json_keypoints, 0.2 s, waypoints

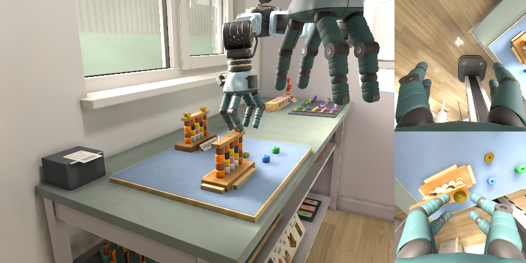R 402 -185 150, -3 8 -100, -94 -35 0, 35, tips 18 -25 131, 19 26 131, -19 25 131, -19 -25 131. L 446 185 289, 0 0 -100, 0 -100 0, 112, tips 19 66 131, 19 -66 131, -19 -66 131, -19 66 131. Base. Camera 684 526 337, -21 -94 -26, -97 23 -4
{"right": {"points": [405.4, -194.2, 269.3, 427.1, -174.9, 149.7, 376.0, -194.2, 149.8], "thumb": [18.0, -25.3, 130.6], "index": [18.6, 25.6, 131.0], "middle": [-18.6, 25.2, 130.7], "ring": [-18.6, -25.2, 130.7]}, "left": {"points": [446.3, 185.1, 408.9, 446.1, 119.2, 288.9, 446.1, 250.9, 288.9], "thumb": [18.6, 66.1, 131.0], "index": [18.6, -66.1, 131.1], "middle": [-18.6, -66.1, 131.0], "ring": [-18.6, 66.1, 131.0]}, "base": [0.0, 0.0, 0.000]}

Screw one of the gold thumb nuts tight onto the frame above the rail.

{"right": {"points": [401.9, -197.4, 268.7, 409.0, -168.7, 149.3, 377.6, -213.6, 149.2], "thumb": [18.0, -25.4, 130.6], "index": [18.6, 24.9, 130.9], "middle": [-18.6, 25.3, 130.5], "ring": [-18.6, -25.5, 130.7]}, "left": {"points": [446.1, 184.9, 408.9, 446.0, 119.1, 288.9, 446.0, 250.8, 288.9]}}
